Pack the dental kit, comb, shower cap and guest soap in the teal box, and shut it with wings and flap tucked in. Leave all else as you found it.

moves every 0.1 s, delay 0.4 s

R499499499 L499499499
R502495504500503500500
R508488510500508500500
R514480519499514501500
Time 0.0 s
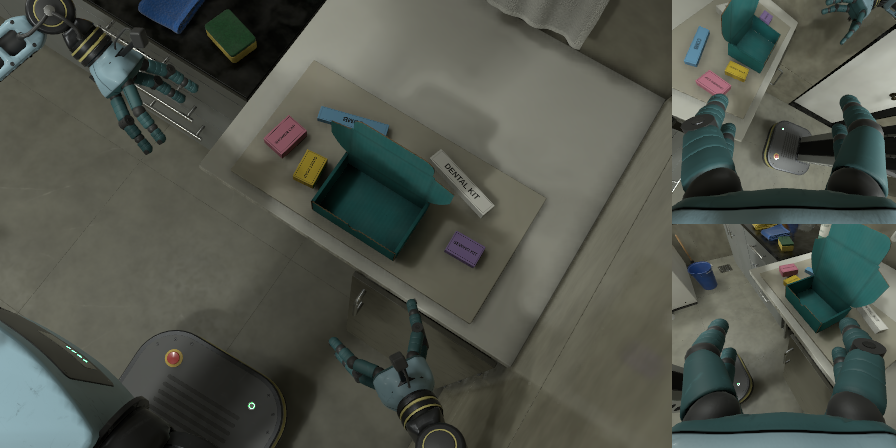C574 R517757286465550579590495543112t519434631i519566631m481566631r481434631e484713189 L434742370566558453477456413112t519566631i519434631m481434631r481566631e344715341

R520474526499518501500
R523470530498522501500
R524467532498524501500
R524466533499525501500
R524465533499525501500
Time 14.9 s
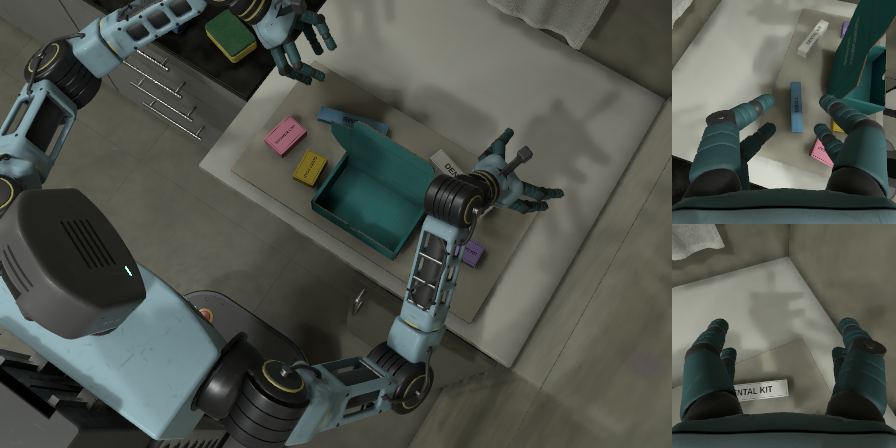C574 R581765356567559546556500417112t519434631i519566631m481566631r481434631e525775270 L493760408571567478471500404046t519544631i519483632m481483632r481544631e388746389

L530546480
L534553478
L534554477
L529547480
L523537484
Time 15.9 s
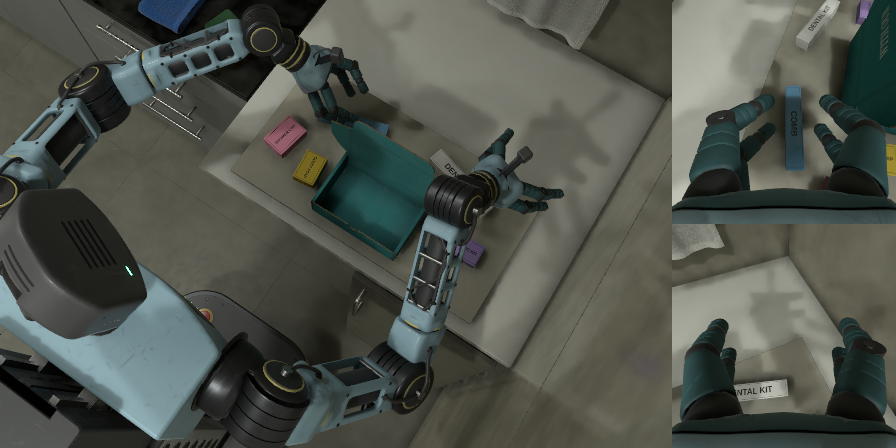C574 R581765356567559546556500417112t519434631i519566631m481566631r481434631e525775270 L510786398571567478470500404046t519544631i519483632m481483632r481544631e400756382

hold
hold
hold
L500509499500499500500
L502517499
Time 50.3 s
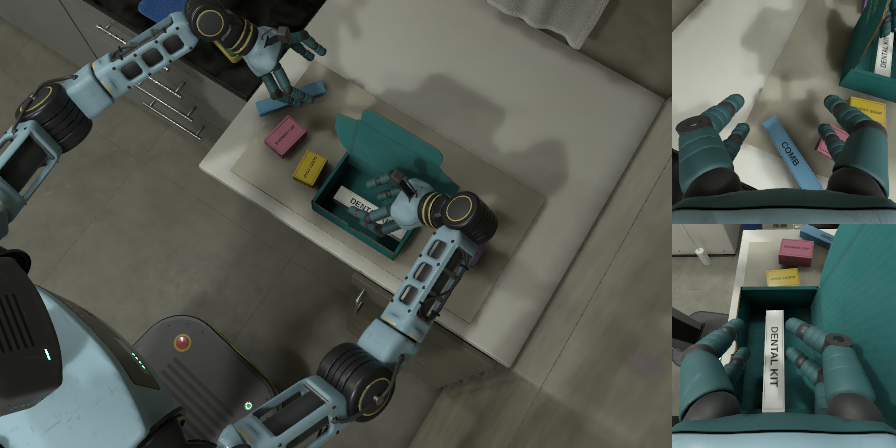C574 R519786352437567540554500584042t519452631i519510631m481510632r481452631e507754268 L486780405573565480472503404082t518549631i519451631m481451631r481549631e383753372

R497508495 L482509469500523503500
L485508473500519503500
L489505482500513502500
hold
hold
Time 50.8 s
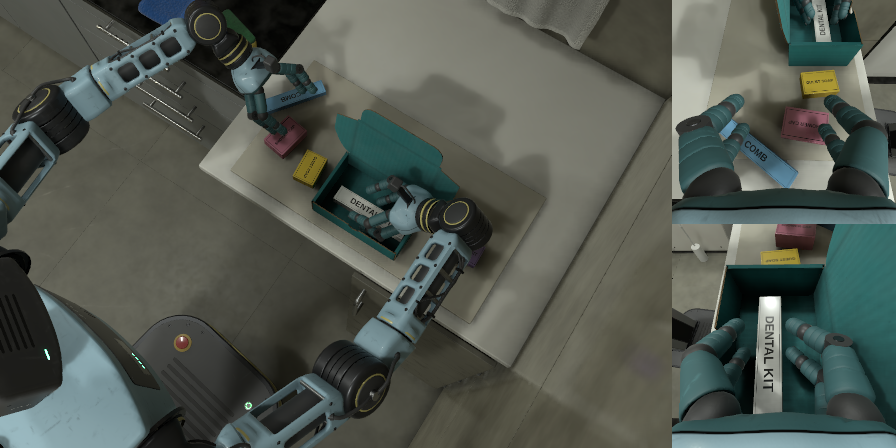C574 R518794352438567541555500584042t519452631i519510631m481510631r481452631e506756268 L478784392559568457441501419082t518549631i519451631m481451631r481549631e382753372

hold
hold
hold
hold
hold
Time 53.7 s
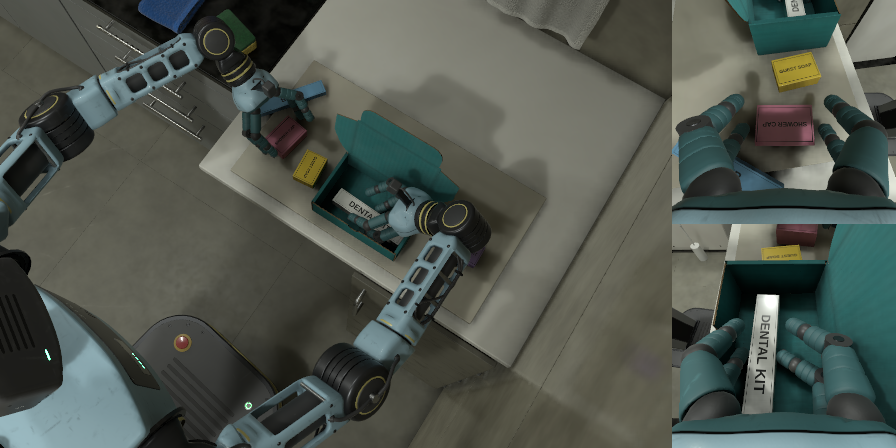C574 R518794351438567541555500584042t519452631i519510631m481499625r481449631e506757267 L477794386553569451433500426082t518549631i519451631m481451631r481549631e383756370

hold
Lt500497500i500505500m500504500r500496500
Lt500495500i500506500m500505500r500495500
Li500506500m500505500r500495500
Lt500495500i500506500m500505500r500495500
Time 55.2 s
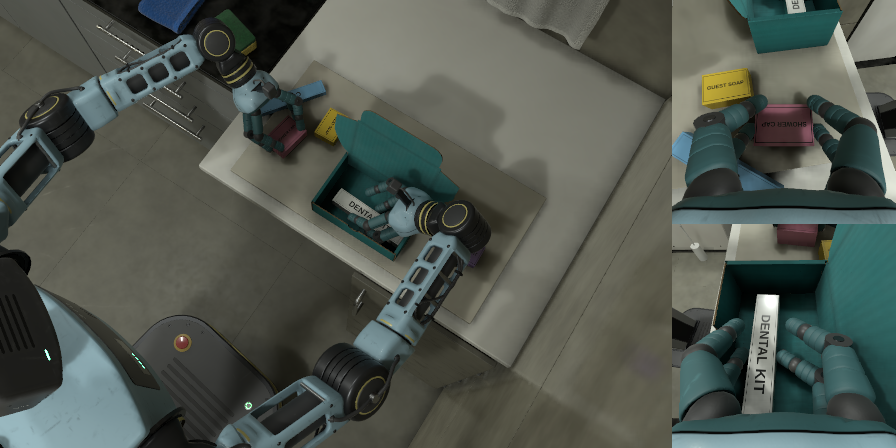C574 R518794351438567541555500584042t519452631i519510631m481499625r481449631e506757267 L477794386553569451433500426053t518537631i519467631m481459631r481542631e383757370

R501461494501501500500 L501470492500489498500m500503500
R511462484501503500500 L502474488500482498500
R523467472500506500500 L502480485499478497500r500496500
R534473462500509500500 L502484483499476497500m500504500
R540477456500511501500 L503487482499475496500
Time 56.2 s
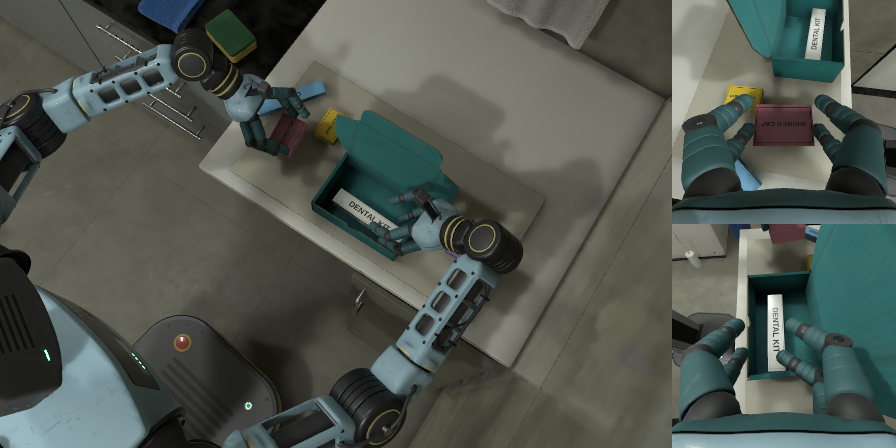C574 R533775336444567549565499576042t519452631i519510631m481499625r481449631e513756255 L479780380571566476467502406063t518540631i519460631m481458631r481541631e368759372

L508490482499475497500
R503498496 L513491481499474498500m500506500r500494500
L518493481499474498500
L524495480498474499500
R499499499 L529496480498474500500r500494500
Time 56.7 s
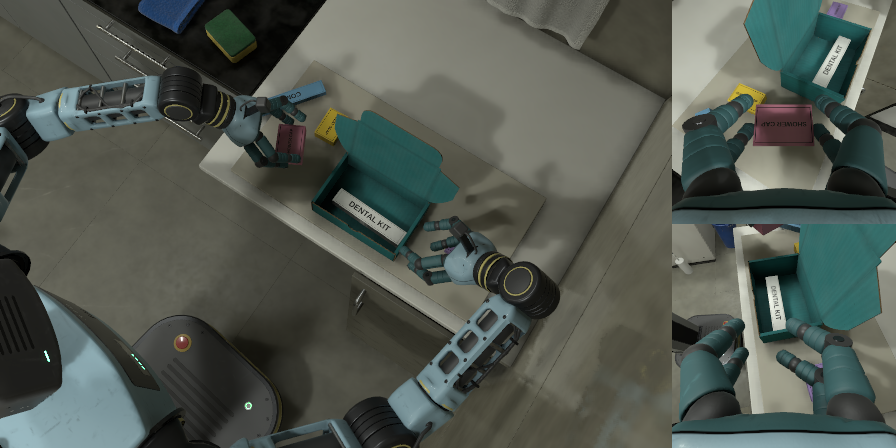C574 R541771327447567553571500571042t519452631i519510631m481499625r481449631e516754247 L481777374577564498497501400063t518540631i519460631m481459631r481541631e364759371

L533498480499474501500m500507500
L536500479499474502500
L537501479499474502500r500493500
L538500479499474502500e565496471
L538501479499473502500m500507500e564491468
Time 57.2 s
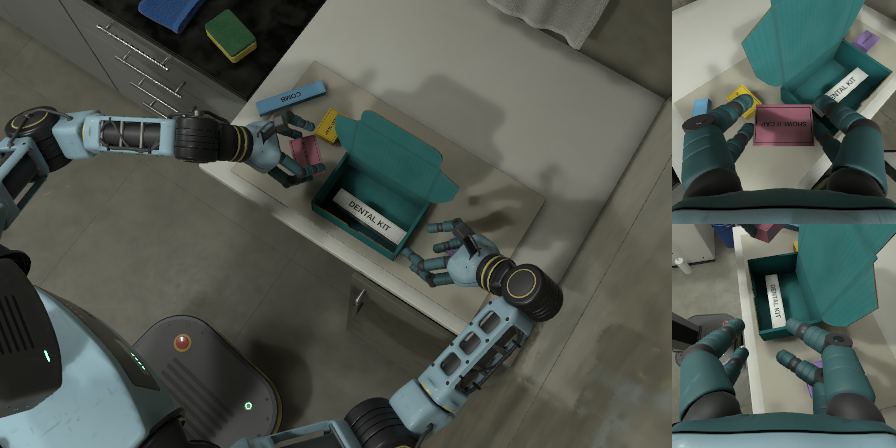C574 R542771327448567553571500571042t519452631i519510631m481499625r481449631e516754247 L490775367573564523531499405063t518540631i519460631m481459631r481541631e378764367

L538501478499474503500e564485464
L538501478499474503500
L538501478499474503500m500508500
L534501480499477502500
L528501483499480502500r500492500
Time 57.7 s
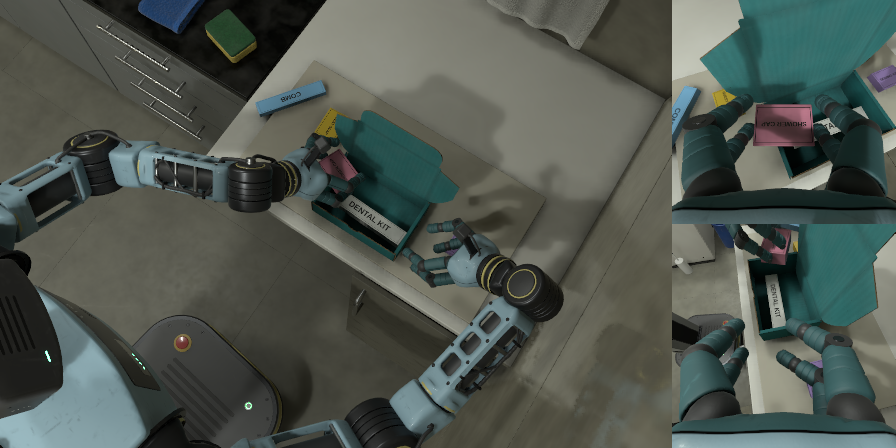C574 R542771326448567553571500571042t519452631i519510631m481499625r481449631e516754247 L505776360559567545562499421063t518540631i519460631m481459631r481541631e403763356

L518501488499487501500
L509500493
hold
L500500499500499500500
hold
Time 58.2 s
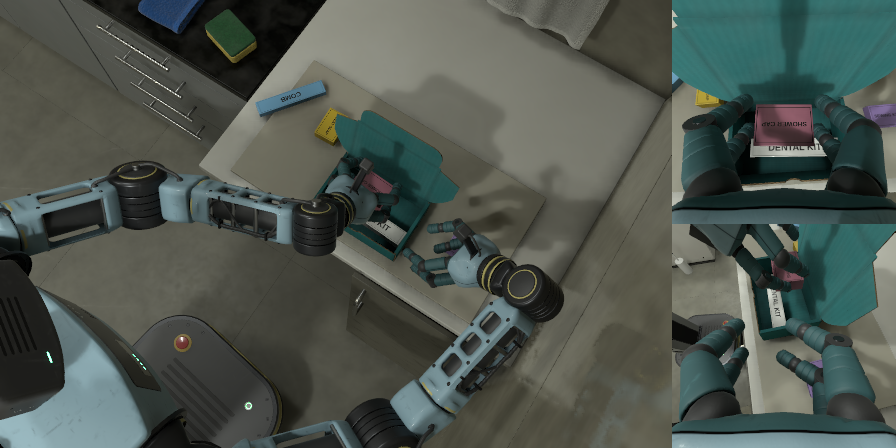C574 R542771326448567553571500571042t519452631i519510631m481499625r481449631e516754247 L519777353541569559582500443063t518540631i519460631m481459631r481541631e423755339

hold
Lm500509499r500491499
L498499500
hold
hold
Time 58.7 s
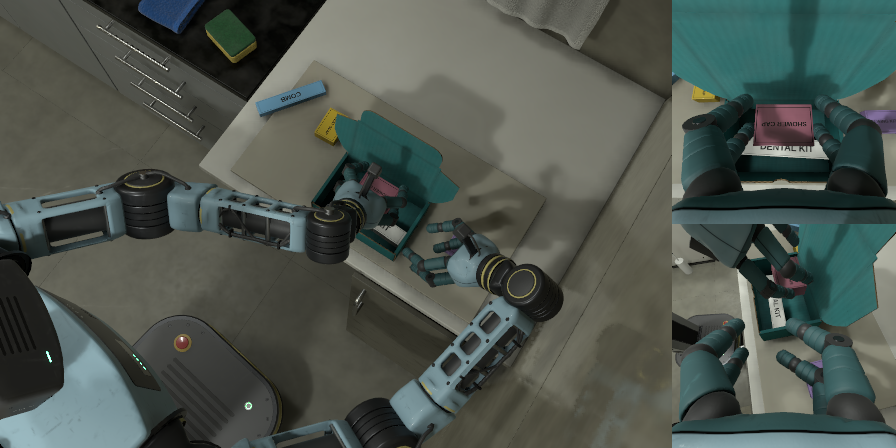C574 R542771326447567553571500571042t519452631i519510631m481499625r481449631e516754247 L520777353539569560584500445063t518540631i519460631m481459631r481541631e424753336

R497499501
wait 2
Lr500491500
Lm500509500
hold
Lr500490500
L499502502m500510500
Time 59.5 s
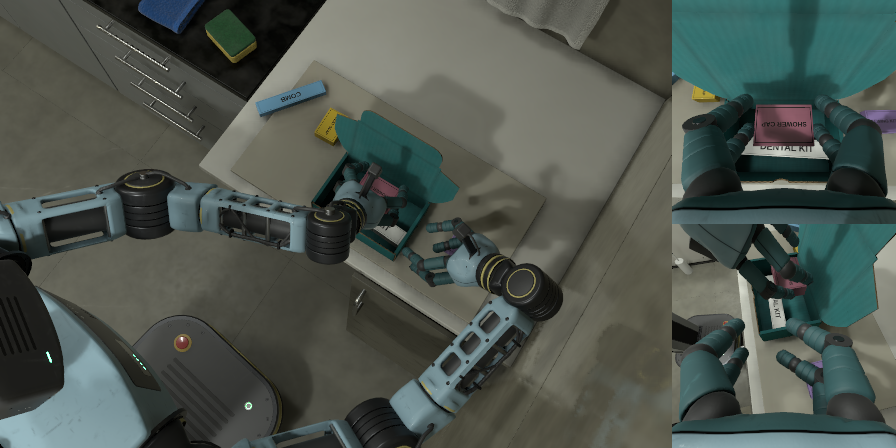C574 R542771327447567553571500571042t519452631i519510631m481499625r481449631e516754247 L520777353539569560584500445063t518540631i519460631m481459631r481541631e424753336

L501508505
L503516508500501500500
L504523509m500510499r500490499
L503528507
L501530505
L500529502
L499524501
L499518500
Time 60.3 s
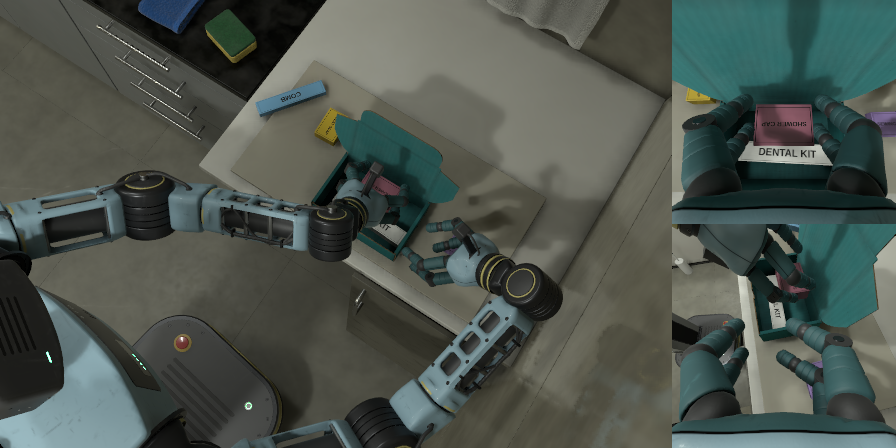C574 R542771327448567553571500571042t519452631i519510631m481499625r481449631e516754247 L521782355540569560583500445063t518540631i519460631m481459631r481541631e424754336

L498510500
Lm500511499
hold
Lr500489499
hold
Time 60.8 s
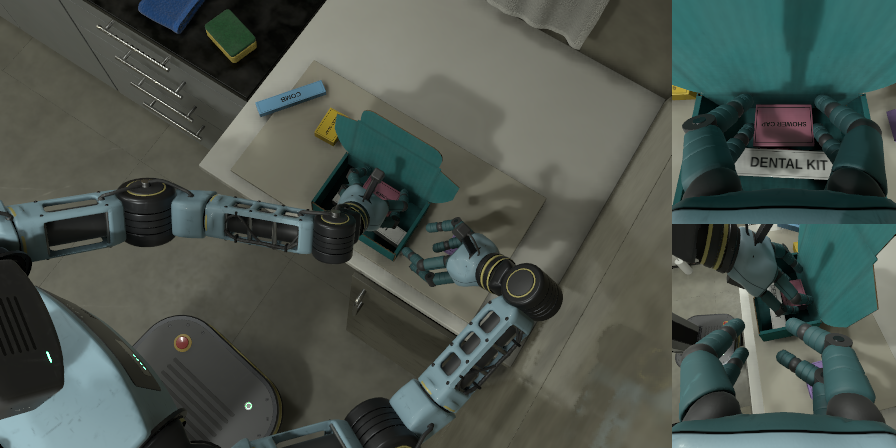C574 R542771327448567553571500571042t519452631i519510631m481499625r481449631e516754247 L522792356540569560583500445063t518540631i519460631m481459631r481540631e424757334

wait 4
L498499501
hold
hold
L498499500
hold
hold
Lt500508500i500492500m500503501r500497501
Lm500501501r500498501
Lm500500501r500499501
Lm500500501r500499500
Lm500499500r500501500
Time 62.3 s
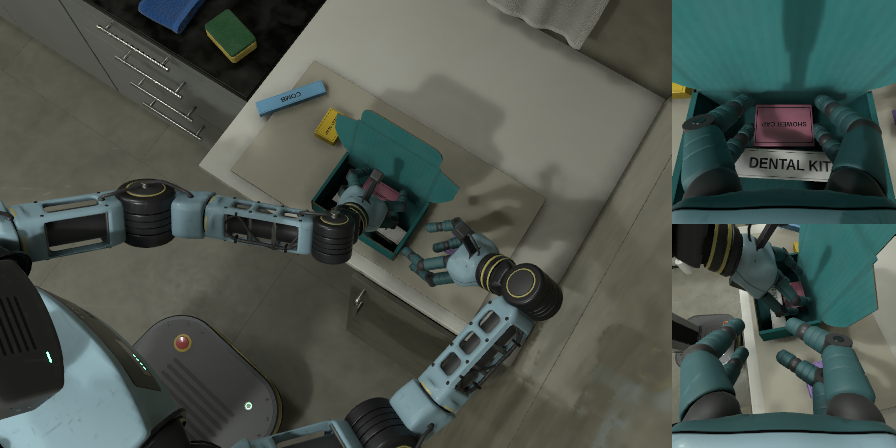C574 R542771327447567553571500571042t519452631i519510631m481499625r481449631e516754247 L521793356540569560583500445064t518540631i519460631m481460631r481541631e423758334

Lm500499500r500502500
L498495499m500498500r500503500e501495502
L497485498m500497499r500504499
L495474496m500496499r500504499
L488465492500501500500
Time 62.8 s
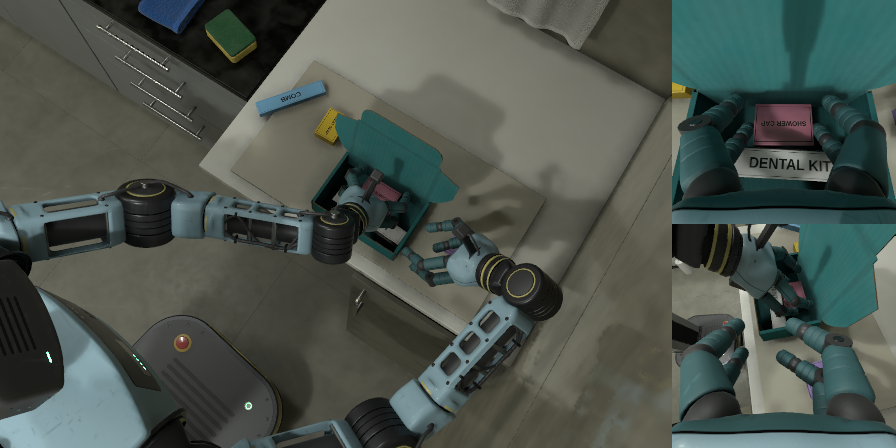C574 R542771327447567553571500571042t519452631i519510631m481499625r481449631e516754247 L521793356540569560583500445078t518547631i519453631m481457632r481542632e423758334

L479463494500503499500r500502500
L464470506500507499500
L451479519501510500500e457520546
R498499500 L442485530501513500500e444521552
L438489534501514500500e437518551
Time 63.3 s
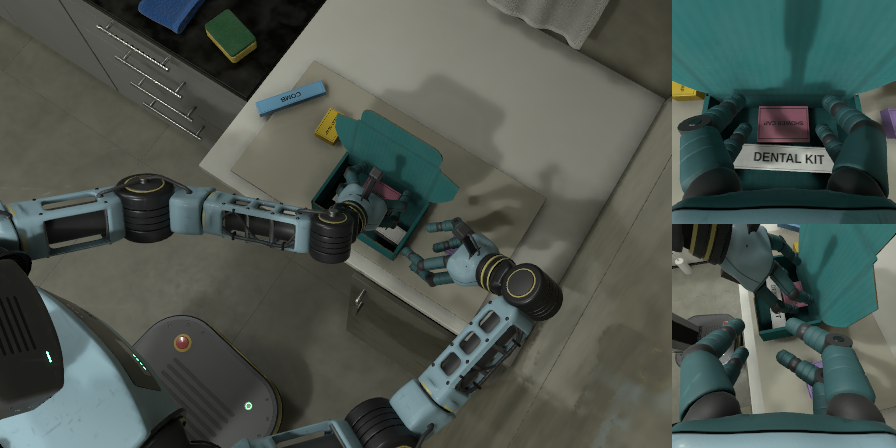C574 R542771327447567553571500571042t519452631i519510631m481499625r481449631e516754247 L520785355540569560583500444079t518548631i519453631m481453631r481547631e422757338

L436490536501515500500e432514546
L438491537501516500500e429510540
L441494542501516500500e427504534
L449499548501516500500e429499528
L462507556501516500500e437494522
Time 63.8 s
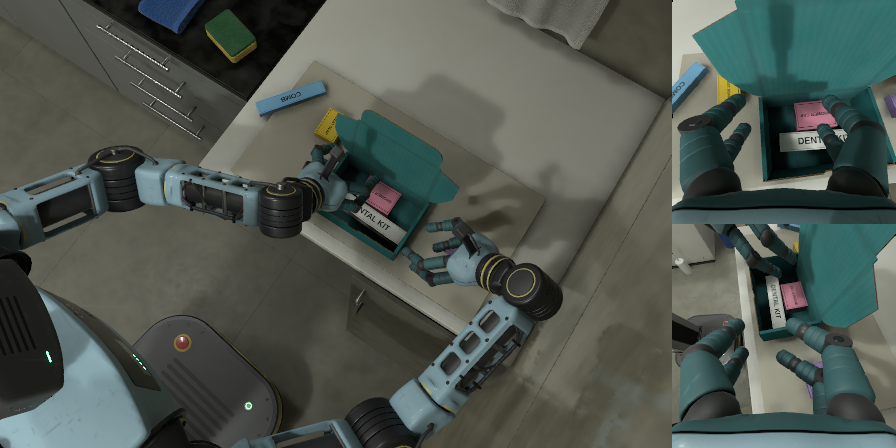C574 R542771327447567553571500571042t519452631i519510631m481499625r481449631e516754247 L501778363550568553573499432079t518548631i519453631m481453631r481548631e401764356

L474513562501516500500
L483518565501516499500
L488519566501515499500
L491520564500514499500
L492518559500513499500
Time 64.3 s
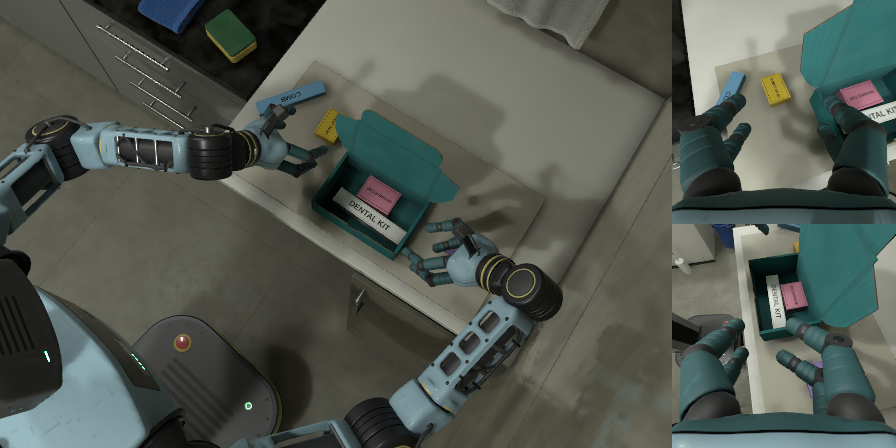C574 R541771327447567553571500571042t519452631i519510631m481499625r481449631e516754247 L482777380560568542557500418079t518548631i519453631m481453631r481548631e375765367

L494514549501510499500
L495510535501508498500
L497505520
hold
hold
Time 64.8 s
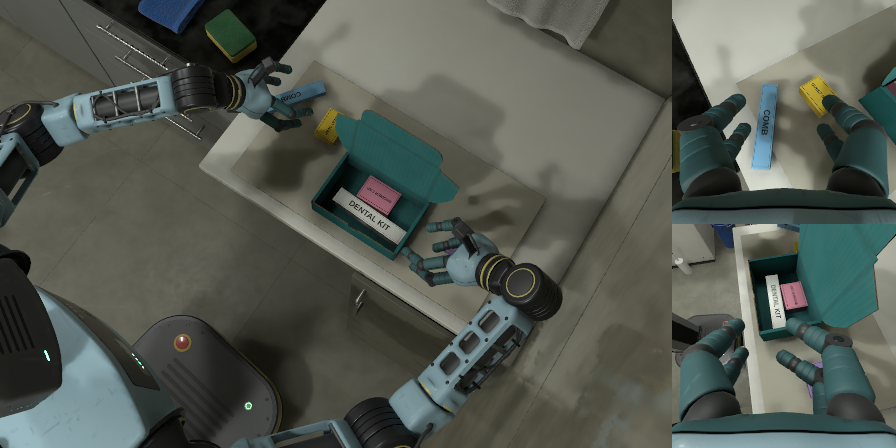C574 R541771327448567553571500571042t519452631i519510631m481499625r481449631e516754247 L478786407568568528538500407079t518548631i519453631m481453631r481548631e368761370

hold
L499500500
hold
Lt500497500i500513500m500513500r500497500
Li500518501m500517501
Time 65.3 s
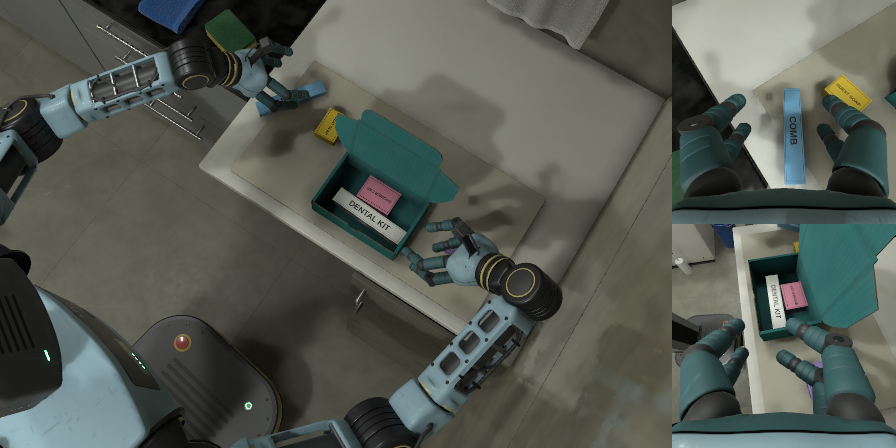C574 R541771327448567553571500571042t519452631i519510631m481499625r481449631e516754247 L478787412570567525534500406079t518548631i519453631m481453631r481548631e368760371

Li500517501m500516501r500497500
Li500515500m500514500
Li500514500m500514500
Li500512499m500513499
Li500508499
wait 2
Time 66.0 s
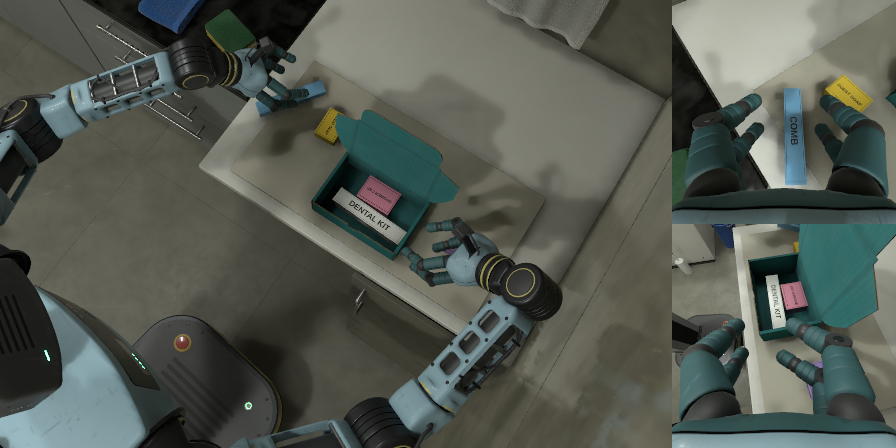C574 R541771327448567553571500571042t519452631i519510631m481499625r481449631e516754247 L478787412570567525534500406056t518545631i519473632m481472632r481545631e368760371

hold
hold
hold
L500500499
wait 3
L500508499500499500500
L501517499500498500500
L502523499
L502522499
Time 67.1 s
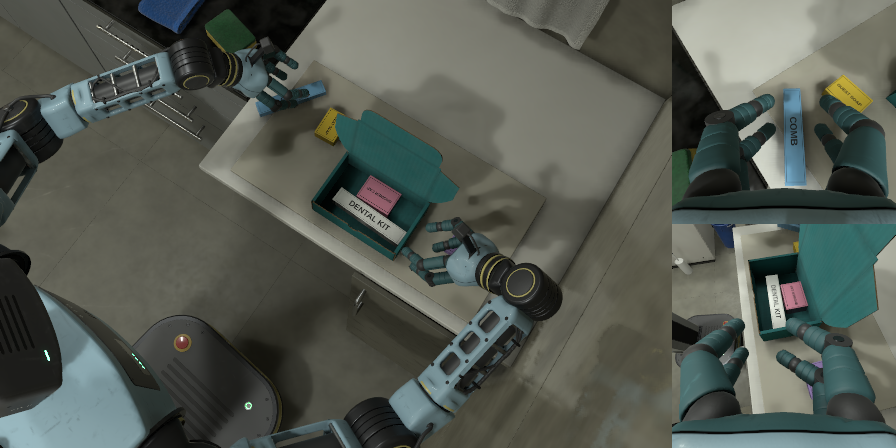C574 R541771327448567553571500571042t519452631i519510631m481499625r481449631e516754247 L478787412570567525534500406046t518545631i519483631m481483631r481545631e368761370

L501515500
hold
hold
L499500499
hold
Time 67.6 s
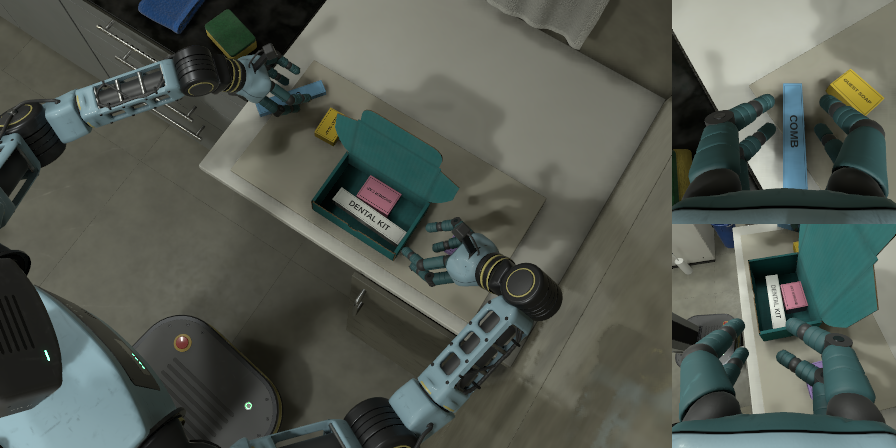C574 R542771327448567553571500571042t519452631i519510631m481499625r481449631e516754247 L479794412570567527536500407046t518545631i519483631m481483631r481545631e369763369

hold
Lt500490500i500506498m500506498r500494500
hold
Lt500490499m500505498r500494500
Lt500492500i500504499m500504499r500494500
Lt500495500i500504499m500504499r500494500
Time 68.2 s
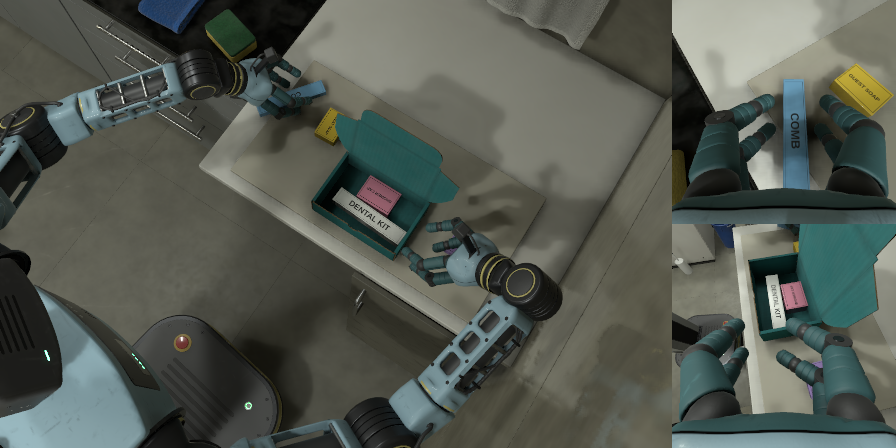C574 R542771327448567553571500571042t519452631i519510631m481499625r481449631e516754247 L479795412570567527536500407042t518542631i519484631m481484631r481543631e369763369

Li500504499r500494500
Li500504499m500504499r500495500
Li500504499m500504499r500495500
Lr500495500
Li500504499m500504499r500494499
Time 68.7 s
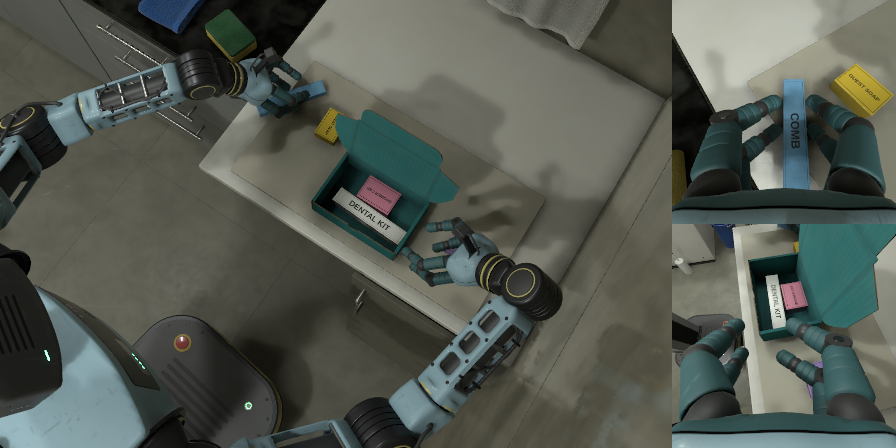C574 R541771327448567553571500571042t519452631i519510631m481499625r481449631e516754247 L479795412570567527536500407023t518530631i519491629m481491629r481535631e369763369

hold
Li500504499
Lr500494499
hold
L499498499
L499489499e501494504
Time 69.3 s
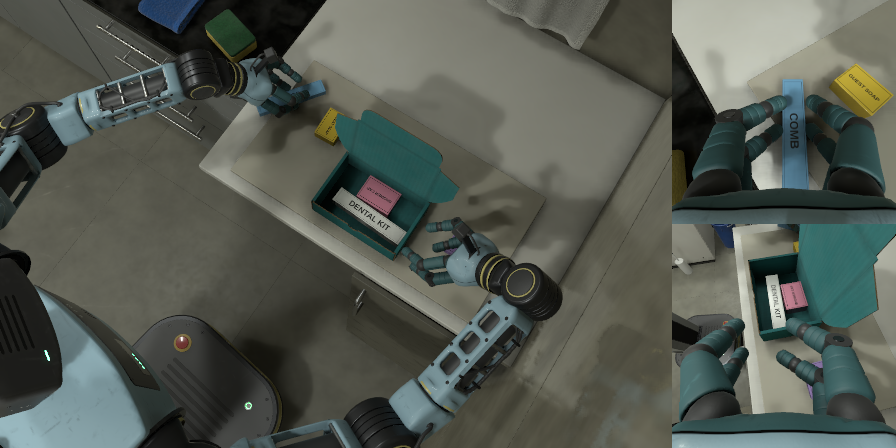C574 R541771327448567553571500571042t519452631i519510631m481499625r481449631e516754247 L479795412570567527536500407018t518530631i519496627m481492629r481532631e369763369

L499480497
L500472489500503500500
L500469478500507500500
L501470462500513500500
L502474449500518500500
L502477441500521500500
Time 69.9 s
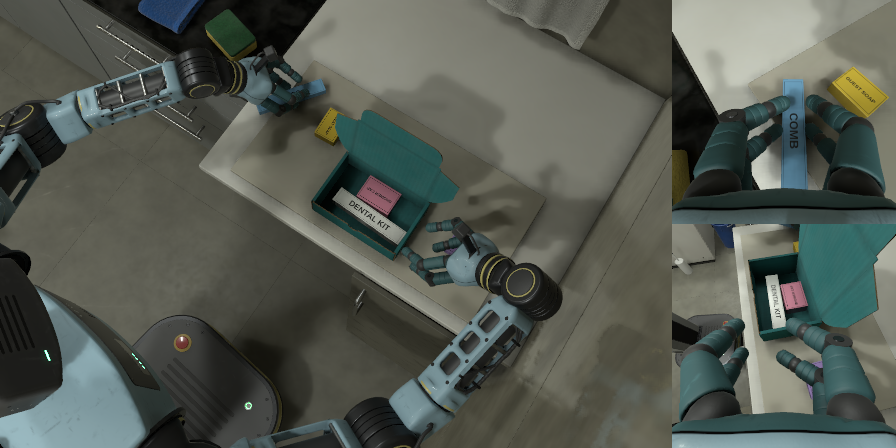C574 R542771327448567553571500571042t519452631i519510631m481499625r481449631e516754247 L479792411570567527536500407015t518530631i519498627m481491629r481532631e369762370

L502479436500522500500
L504480435500523500500
L508482435500523500500e507497502
L517486438500524500500
L528491443499524500500
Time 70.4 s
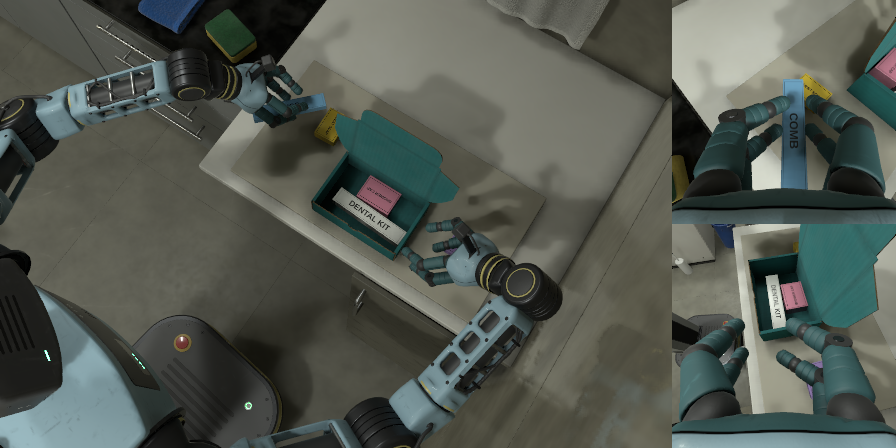C574 R541771327447567553571500571042t519452631i519510631m481499625r481449631e516754247 L480781395573567513517500402015t518530631i519498627m481491629r481532631e366760371

L540497449499524500500
L549501456499524500500
L554504459500523500500
L555504461500523500500
L554505462500522500500
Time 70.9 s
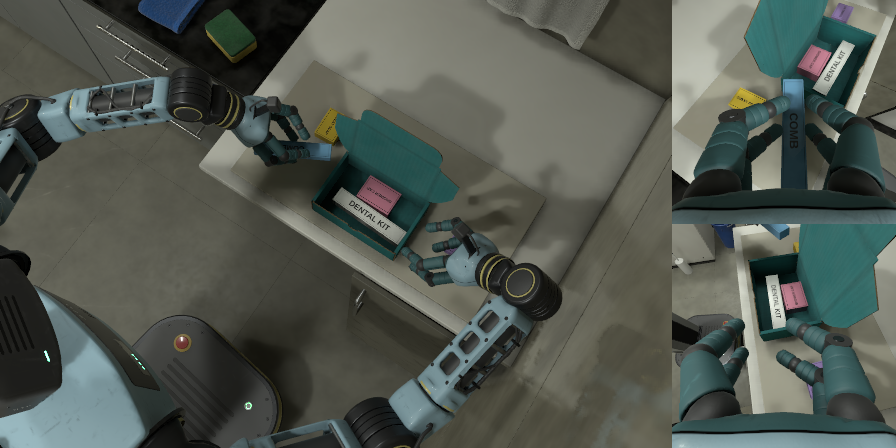C574 R541771327448567553571500571042t519452631i519510631m481499625r481449631e516754247 L488776369573567488483500401015t518530631i519499627m481491629r481532631e374759371

L551504465500520500500
L542504471500517499500
L532503477500513499500
L519502486
hold
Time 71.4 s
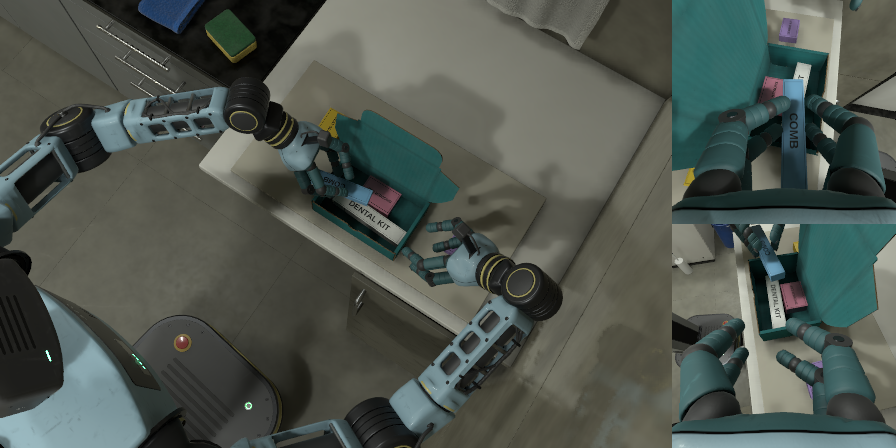C574 R542771327448567553571500571042t519452631i519510631m481499625r481449631e516754247 L507778355567567468457499410015t518530631i519499627m481491629r481532631e398757364

hold
hold
hold
hold
hold
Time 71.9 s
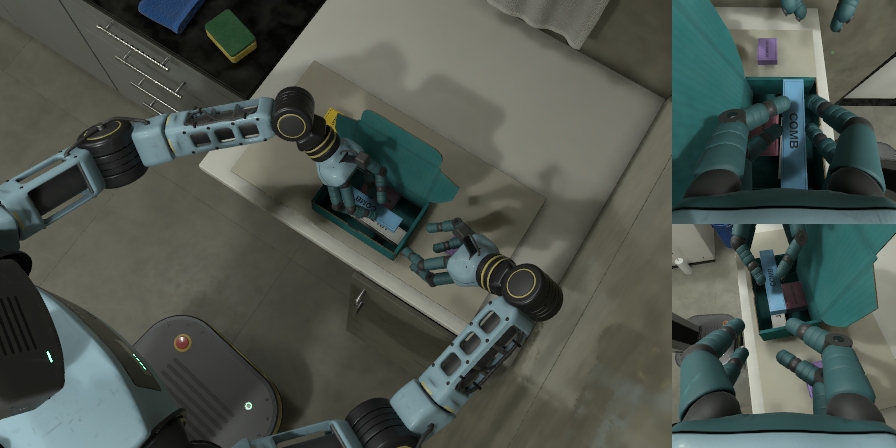C574 R542771327448567553571500571042t519452631i519510631m481499625r481449631e516754247 L518779348562567458444500417015t518530631i519499627m481491629r481532631e409753358

hold
L498499500
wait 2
L498506501501499500500
L499514501501498500500
L499522501
L499525500
L499522500
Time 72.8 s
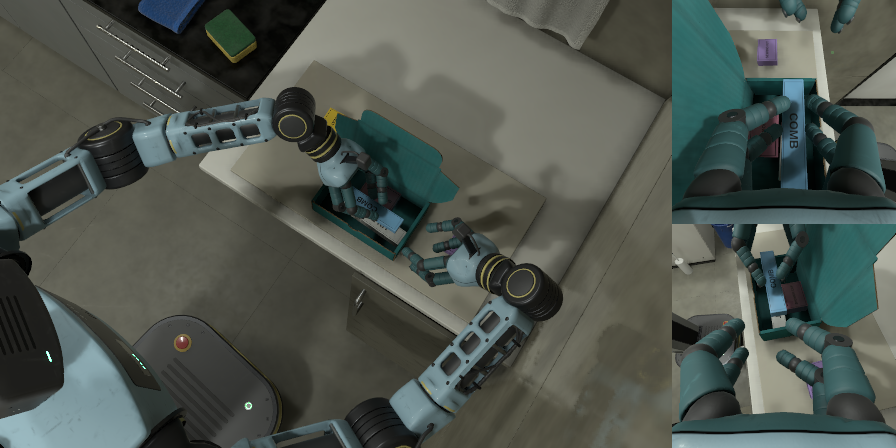C574 R542771327447567553571500571042t519452631i519510631m481499625r481449631e516754247 L518779348562567459445500417015t518530631i519499627m481491629r481532631e409754358

L499517500
L498511500
hold
hold
hold
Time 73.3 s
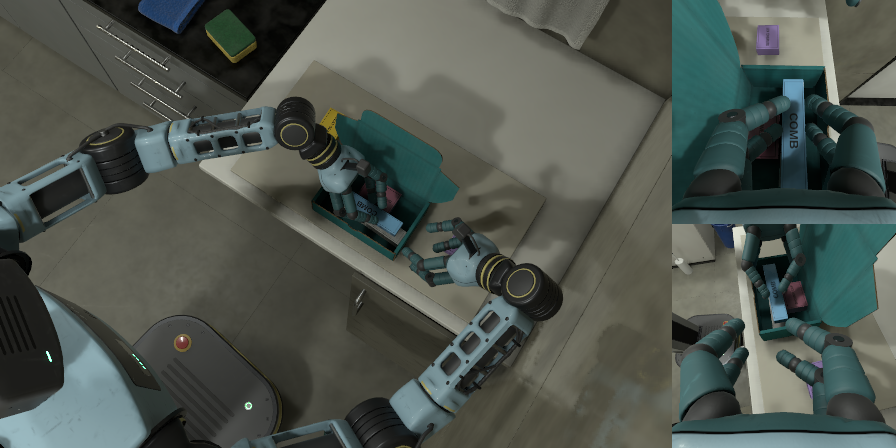C574 R542771327447567553571500571042t519452631i519510631m481499625r481449631e516754247 L518788348562567460446500416015t518530631i519499627m481491629r481532631e408757356

hold
Lm500498500r500499500
Lr500499500
Lm500498500r500499500
Lm500498500
Lm500498500
Lm500498500r500500499
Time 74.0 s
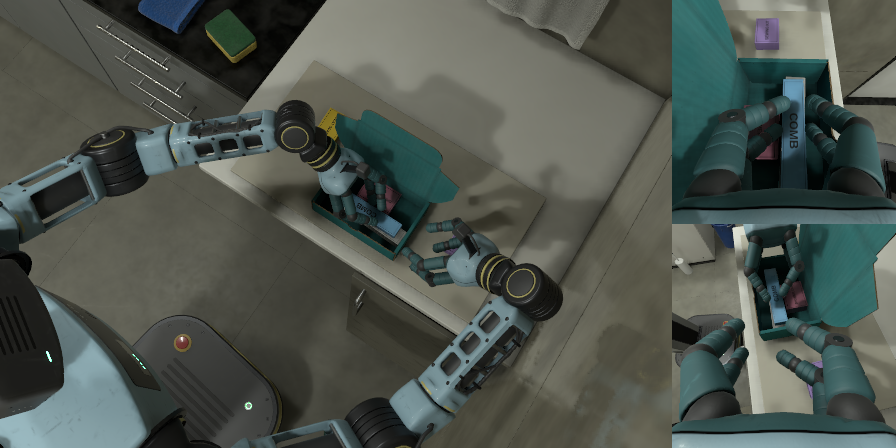C574 R542771327447567553571500571042t519452631i519510631m481499625r481449631e516754247 L518789348562567460446500416015t518530631i519499627m481490630r481532631e408757356

Lm500498500r500501500
Lr500501500
Lm500499501
Lm500500501
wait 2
L498491499
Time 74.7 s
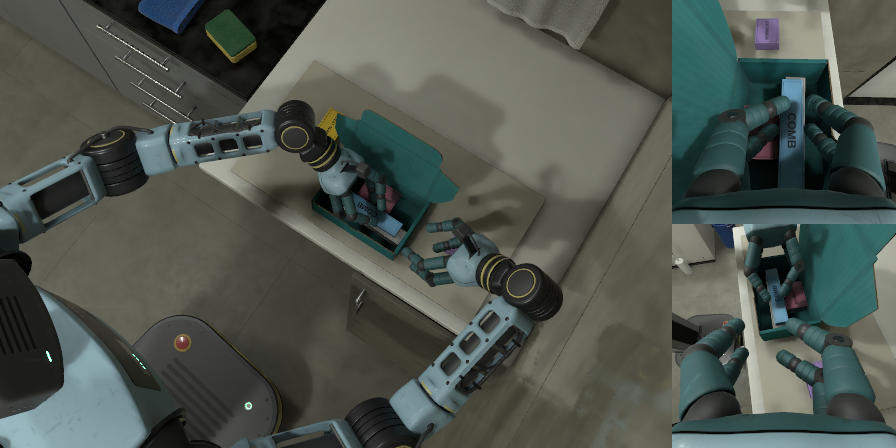C574 R542771327447567553571500571042t519452631i519510631m481499625r481449631e516754247 L518789348562567460446500416015t518530631i519499627m481486631r481532631e408757356

L498483499e501491504
L498477498
L497477499
L497484499
hold
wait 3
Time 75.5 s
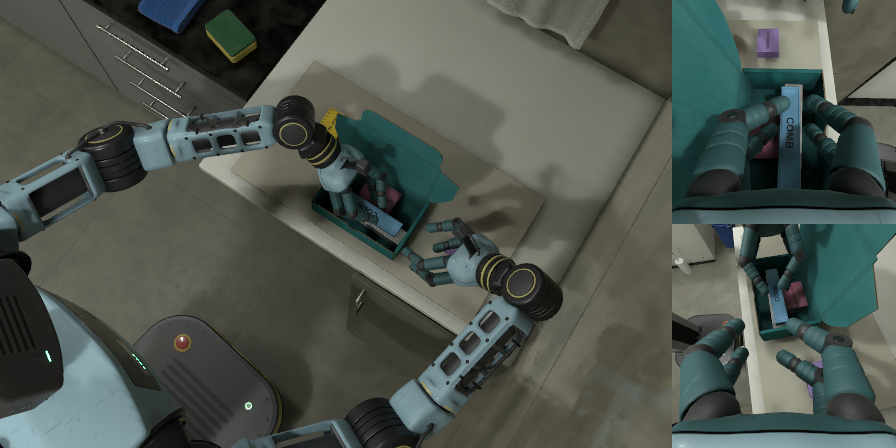C574 R542771327447567553571500571042t519452631i519510631m481499625r481449631e516754247 L518783348563567460446500416015t518530631i519499627m481486631r481532631e408755358

L498487499499500499500i500482504m500484500r500498500
L497475498498500497500t500512500i500459504m500472500r500510500
L496458497497500496500t500515500i500459503m500472500r500513500
L495445497496500494500r500512500
L494436496496500493500
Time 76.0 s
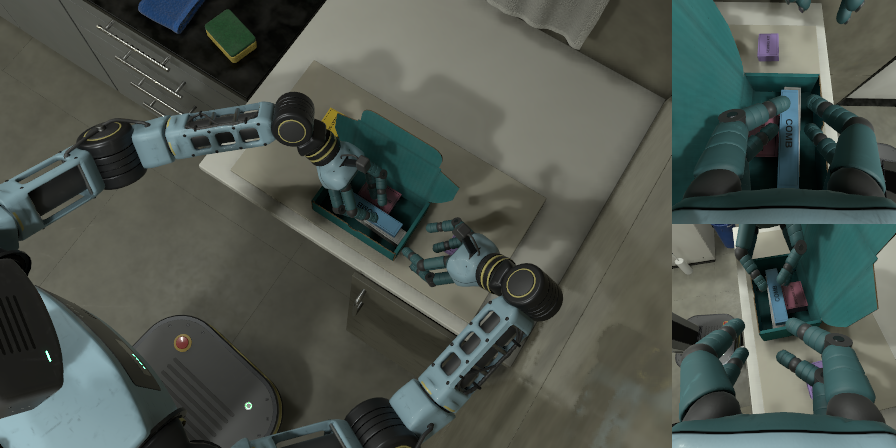C574 R542771327447567553571500571042t519452631i519510631m481499625r481449631e516754247 L518781348563567460446500416019t518530631i519495628m481483631r481532631e408754358

L494431497496499493500m500496500
L493430497496500493500i500498500e499478510
L492430499496500493500
L488437511496500493500
L482447526
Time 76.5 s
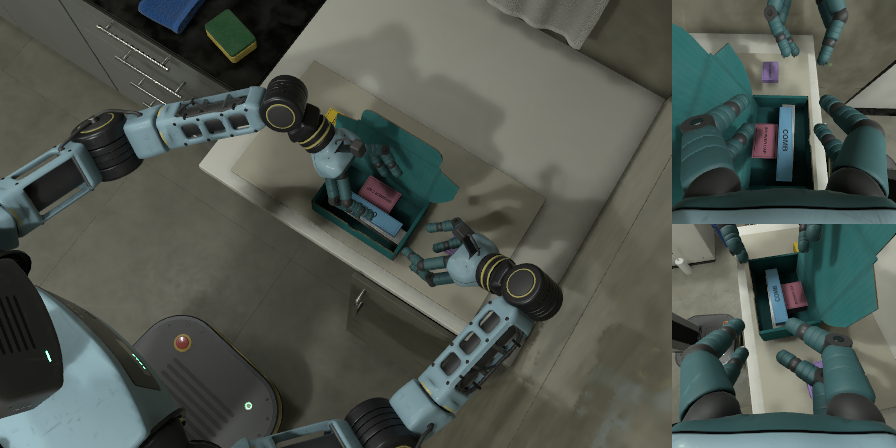C574 R542771327447567553571500571042t519452631i519510631m481499625r481449631e516754247 L517761347567561458446500416073t518545631i519455631m481456631r481544631e407750361

L477464542498499496500
L474480554
L472491561
L471497564
L471499564500500500500
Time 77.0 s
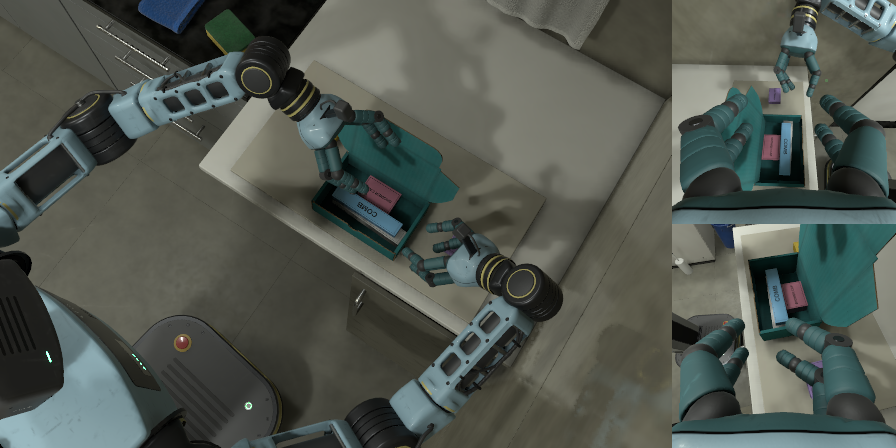C574 R542771327447567553571500571042t519452631i519510631m481499625r481449631e516754247 L512737352572553456447501415074t518545631i519454631m481455631r481545631e405742366

L471500564500500501500
L471505563
L473514559501499502500
L479532545502499504500
L487548529504499506500
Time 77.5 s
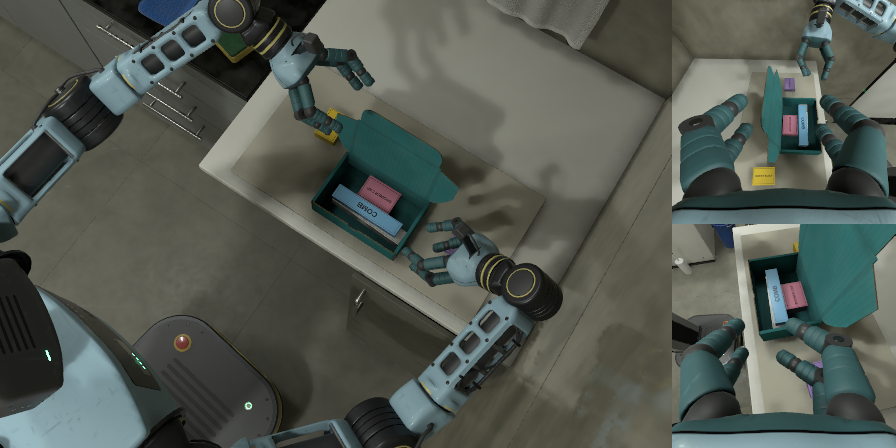C574 R542771327448567553571500571042t519452631i519510631m481499625r481449631e516754247 L502736377573552455447501415074t518545631i519454631m481455631r481545631e400738370

L493561514504499507500
L497567505505499507500
L499570500505499508500
L499570498505499508500e502519495
L500568498504499507500
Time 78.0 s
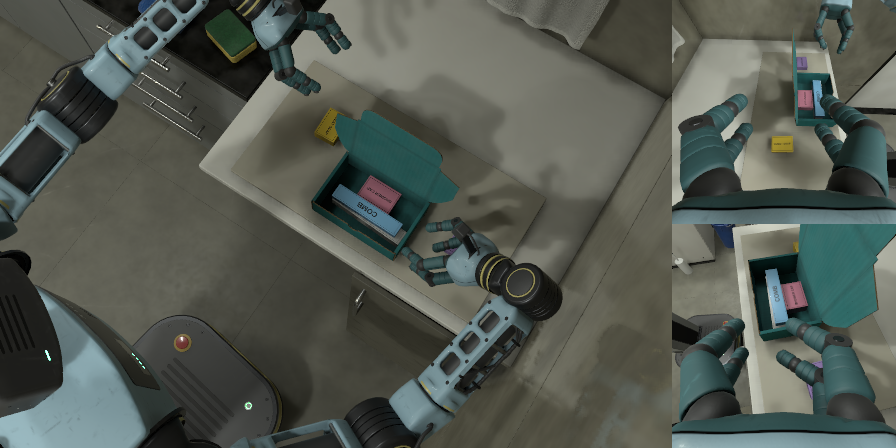C574 R542771327448567553571500571042t519452631i519510631m481499625r481449631e516754247 L495748394570557457448500415074t518545631i519454631m481455631r481545631e399737370

L499564498504499507500
L499553498504500505500
L499541498503500505500
L499524498
L498512499
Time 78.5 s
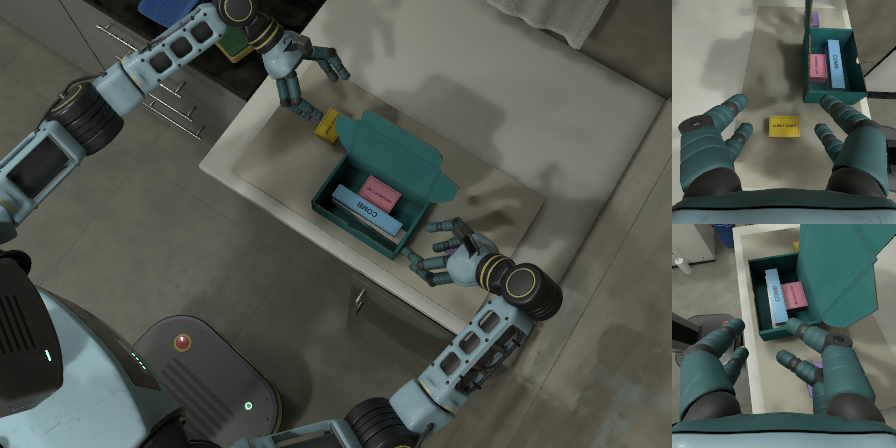C574 R542771327448567553571500571042t519452631i519510631m481499625r481449631e516754247 L495778395564567462449500414074t518545631i519454631m481455631r481545631e400745368

hold
L498501499
hold
hold
hold
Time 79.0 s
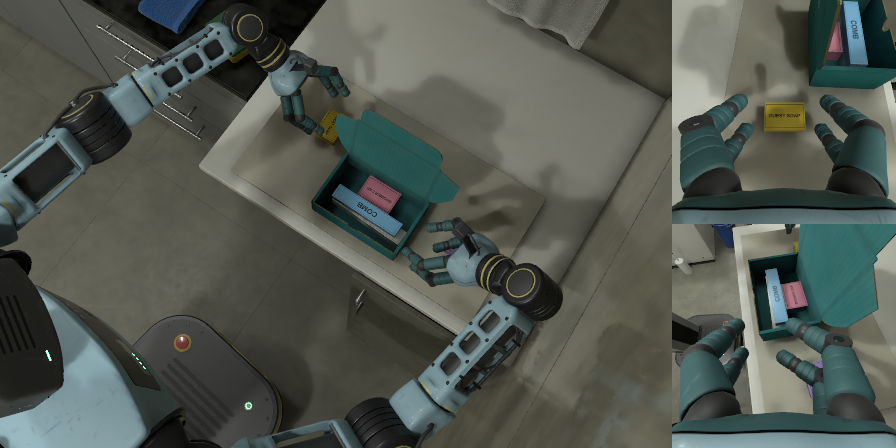C574 R542771327448567553571500571042t519452631i519510631m481499625r481449631e516754247 L495786395562569463449500414074t518545631i519454631m481455631r481545631e402747366

hold
L498499498
L498499497
hold
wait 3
L502504496
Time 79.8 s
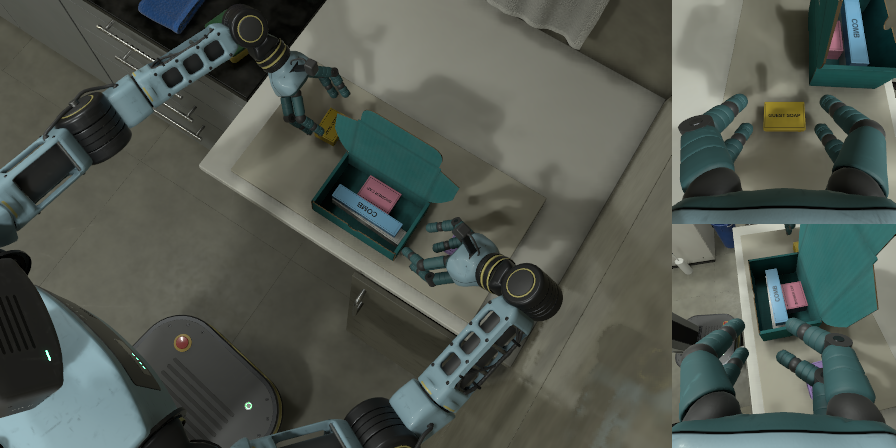C574 R542771327447567553571500571042t519452631i519510631m481499625r481449631e516754247 L495786394561570463449500414074t518545631i519454631m481455631r481545631e402747366

L506509494
L510514492
L510516492
L507516493
L503515495
hold
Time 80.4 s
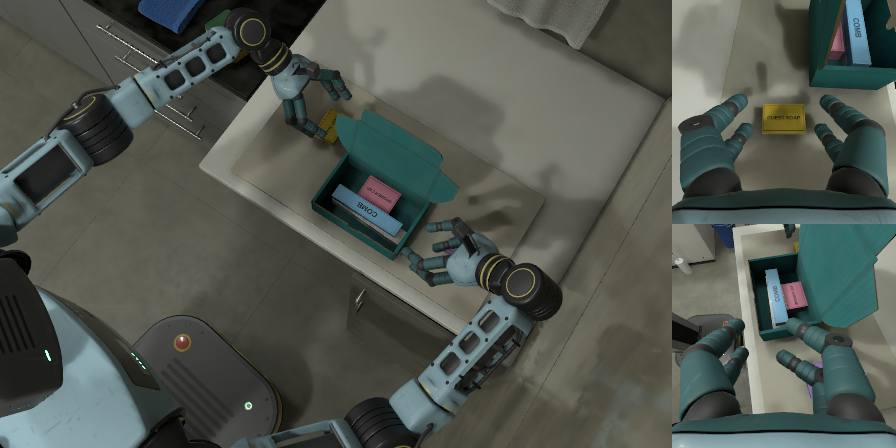C574 R542771327448567553571500571042t519452631i519510631m481499625r481449631e516754247 L497789393562570463449500414074t518545631i519454631m481455631r481545631e404747365

hold
hold
hold
hold
Lt500495500i500505500m500505500r500495500
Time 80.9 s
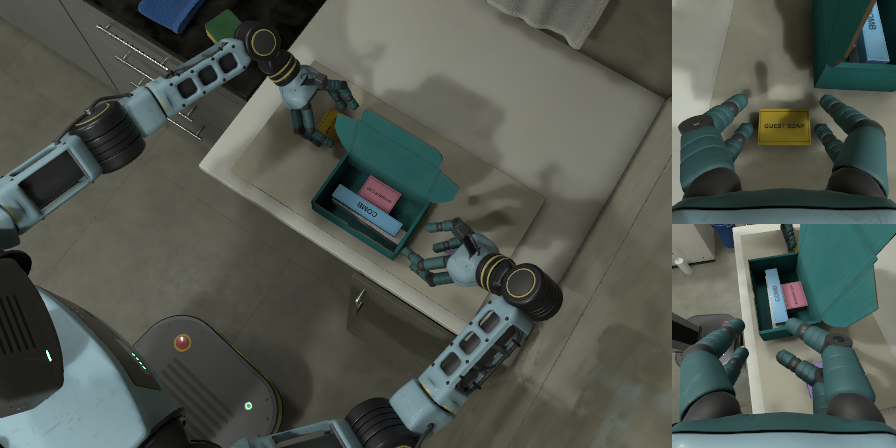C574 R542771327448567553571500571042t519452631i519510631m481499625r481449631e516754247 L500794392562570463449500414074t518545631i519454631m481455631r481545631e409745361

hold
Lt500495500i500505500r500495500
Lt500495500i500505500m500505500r500495500
Lt500496500i500505500m500505500r500495500
Lt500496500i500506500m500506500r500494500
Lt500489498i500518497m500518497r500482497
Lt500482497i500527494m500528494r500471494
